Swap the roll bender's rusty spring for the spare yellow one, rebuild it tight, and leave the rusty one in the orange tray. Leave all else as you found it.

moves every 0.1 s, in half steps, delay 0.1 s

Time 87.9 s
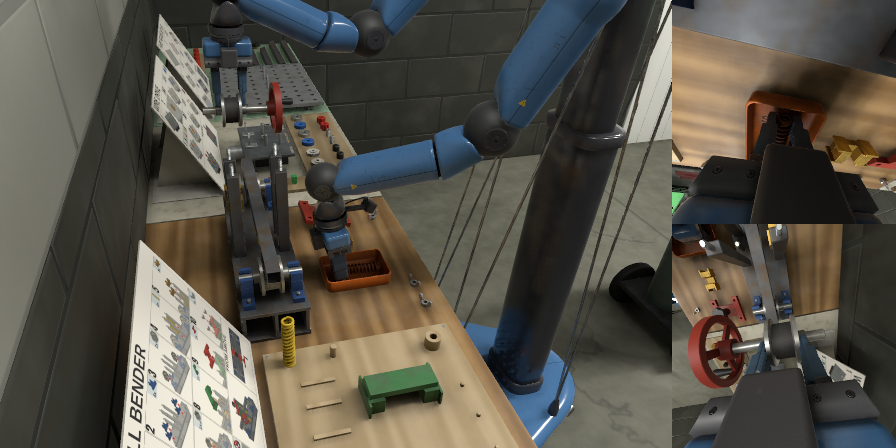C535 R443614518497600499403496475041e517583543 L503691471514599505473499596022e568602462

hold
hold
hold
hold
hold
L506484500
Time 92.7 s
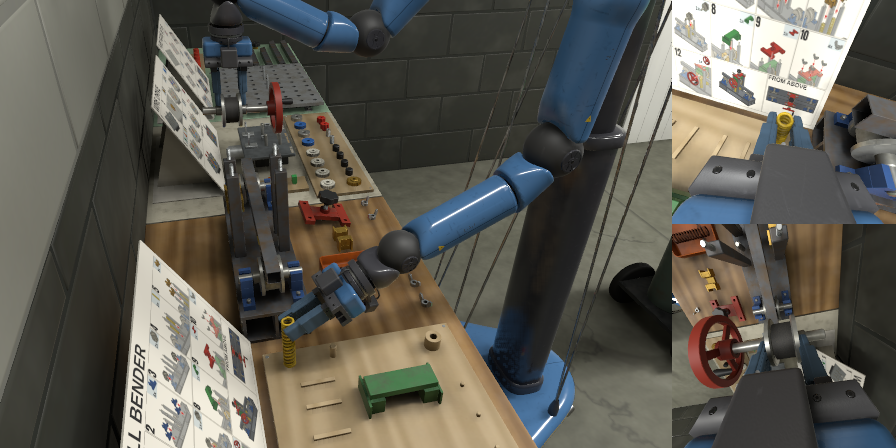C535 R443614518496600499403496475041e517583543 L479670407418546466462500592022e594608455

L503478500
L504466501
L504458501
L503462500
L503474500
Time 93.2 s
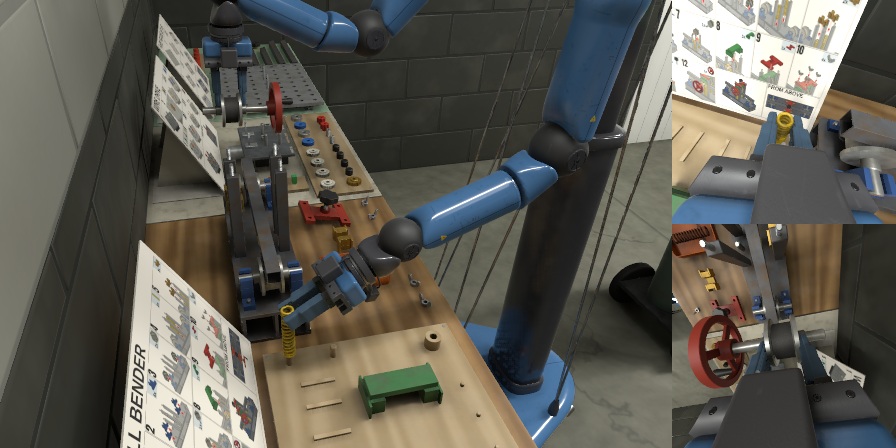C535 R443614518496600499403496475041e517583543 L479663407418546466462500592022e597608456

L503486500
hold
hold
L516490503
L532478509
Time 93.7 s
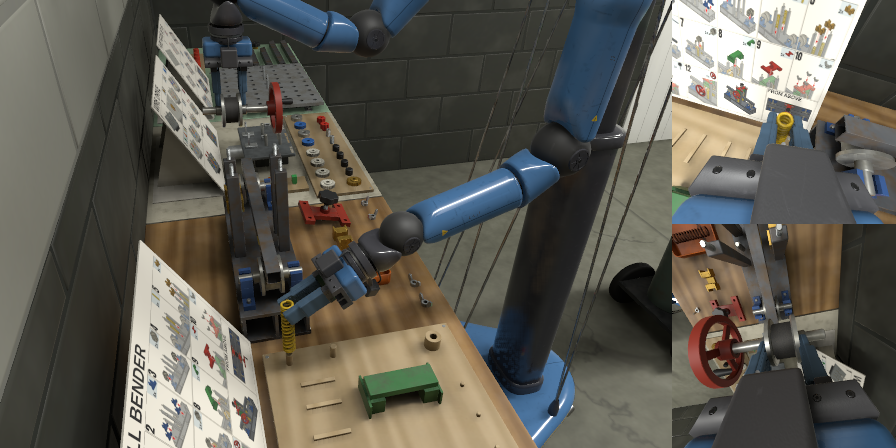C535 R443614518497600499403496475041e517583543 L479661407418546466462500592022e598608457

L557462517500502503500
L576448526500504503500
L584442541500506500500
L575442557499506502500
L544456583499506502500
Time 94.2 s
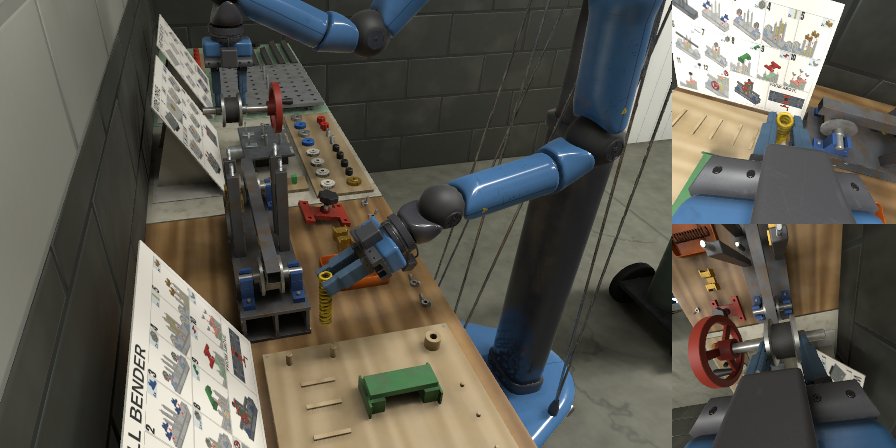C535 R443614518496600499403496475041e517583543 L497649415417546469465500594022e615607464

L510472607502506501500
L490484616502506501500
L478488616500506500500
L476490619500506500500
L477490621502506501500
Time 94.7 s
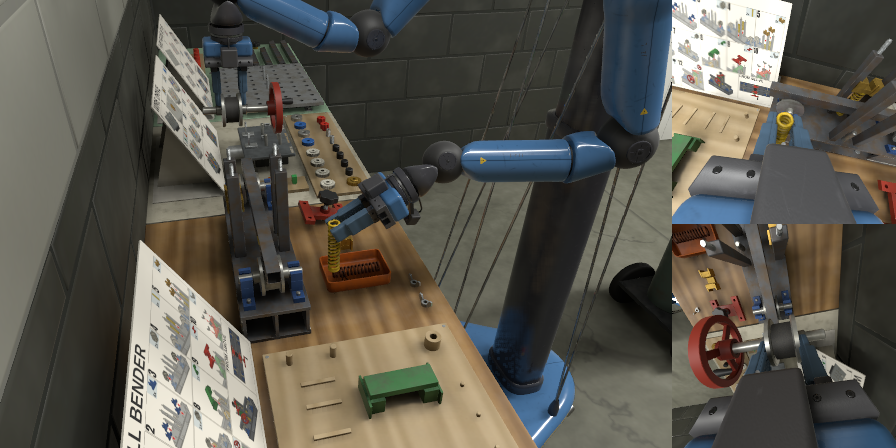C535 R443614518496600499403496475041e517583543 L497643444416546472469500595022e627605459

L479490619500506503500
L479490619502508501500
L474488618
L467490609500506500500
L444494571
